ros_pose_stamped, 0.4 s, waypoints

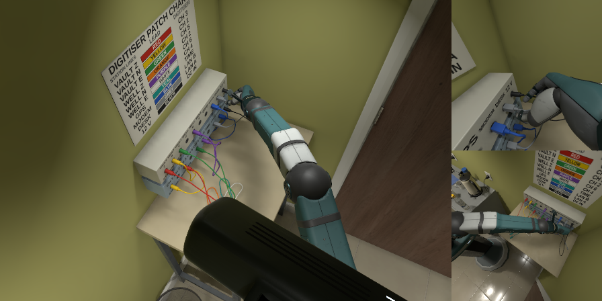R 657 578 1109, 3 75 -66, 100 -8 -4, 12, tips 14 28 124, 15 67 126, 6 43 72. Base. Camera -99 179 2004, 50 29 -82, 45 -89 -4
pose: {position: {x: 0.6567, y: 0.5783, z: 1.1088}, orientation: {x: -0.676, y: -0.613, z: -0.287, w: 0.293}}
gripper: {position: 0.0120}
thumb: {thumb_x: 0.0143, thumb_y: 0.0284, thumb_z: 0.1241}
index: {index_x: 0.0154, index_y: 0.0674, index_z: 0.1256}
middle: {middle_x: 0.0061, middle_y: 0.0434, middle_z: 0.0725}
base: {forward: 0.0000, left: 0.0000, turn_left: 0.000}

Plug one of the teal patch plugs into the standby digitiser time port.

pose: {position: {x: 0.6550, y: 0.5474, z: 1.1275}, orientation: {x: -0.672, y: -0.616, z: -0.286, w: 0.295}}
gripper: {position: 0.0116}
thumb: {thumb_x: 0.0145, thumb_y: 0.0270, thumb_z: 0.1240}
index: {index_x: 0.0155, index_y: 0.0652, index_z: 0.1254}
middle: {middle_x: 0.0061, middle_y: 0.0434, middle_z: 0.0742}
